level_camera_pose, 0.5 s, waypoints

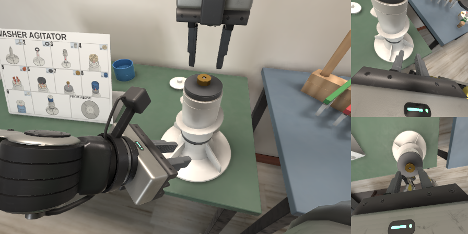R 60 167 320, 1 100 -1, 98 -1 -19, 43. L 3 282 176, 60 64 47, 61 0 -79, 30. Base. Head -22 46. Camera 471, 0 72 70, 100 0 0
R515542330501600499598499481043 L501570294560564547561500421030 B500500500 E500500

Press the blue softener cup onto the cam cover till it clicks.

L501571294561564547561500421030 B500500470
